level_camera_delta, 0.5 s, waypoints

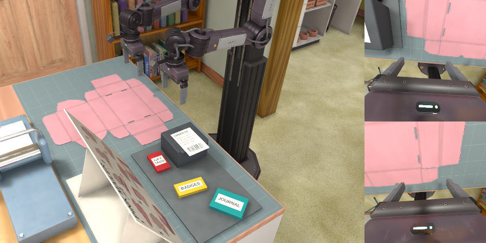R -177 758 1288, 0 100 0, -55 0 83, 110. L -5 727 1062, 0 100 0, -55 0 83, 110. Base. Camera 1711, 2 63 78, 100 -4 0

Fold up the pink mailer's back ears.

R502498504500500500500 L502498504500500500500 B514508496
